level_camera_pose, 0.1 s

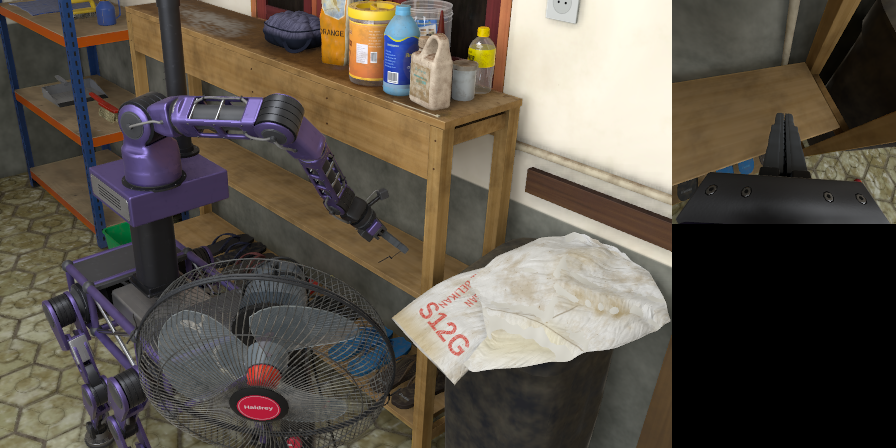R 180 1004 1815, 71 68 17, 28 -6 -96, 1. Camera 1676, 0 46 89, 100 0 0
R545751704571568517528494404001

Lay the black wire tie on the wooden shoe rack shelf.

R550757714572566521531498405000
